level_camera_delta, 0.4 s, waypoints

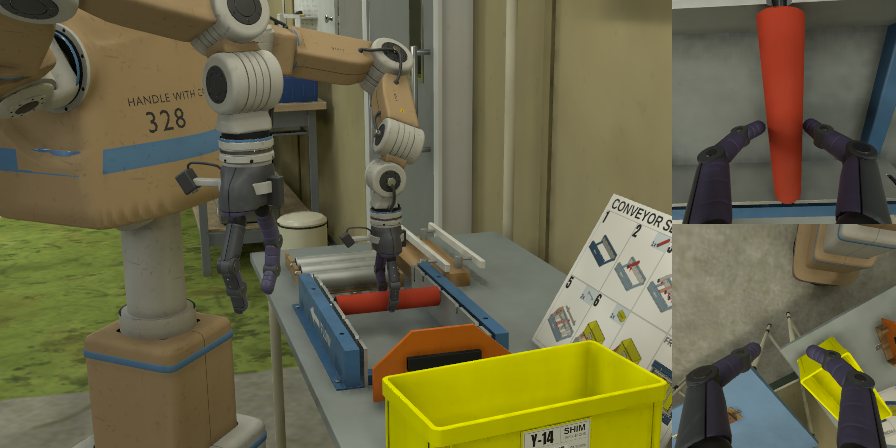R -103 318 964, 0 100 0, 38 0 93, 50, tips 0 -34 146, 0 33 146. L 81 554 1604, 0 100 0, -22 0 98, 41, tips 0 29 146, 0 -29 146. Base. Camera 613, -1 24 97, 100 3 0

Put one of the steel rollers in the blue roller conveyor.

R500500500500500500501t500500500i500500500 L490447538500500500501t500501500i500500500
